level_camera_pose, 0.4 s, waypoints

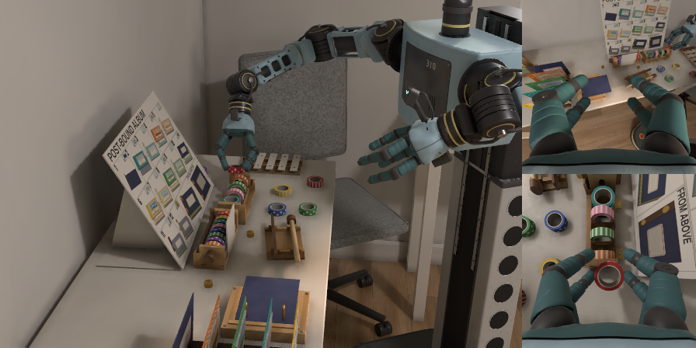R -67 739 1673, -7 82 -58, -99 0 13, 36, tips 19 -26 131, 19 26 131, -19 28 131, -19 -28 131. L 202 497 1138, -79 53 32, 37 0 93, 56, tips 19 36 131, 19 -36 131, -19 -36 131, -19 36 131. Base. Camera 814, 0 42 91, 100 0 0
R483685668493582442401500513036t500500500i500500500m500500500r500500500 L551624535421553532537500593056t500500500i500500500m500500500r500500500 B500500500

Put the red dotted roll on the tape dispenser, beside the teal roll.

R483689666493582443401500513037i500501500m500490498r500510498 L551624535421553532537500593057i500500499
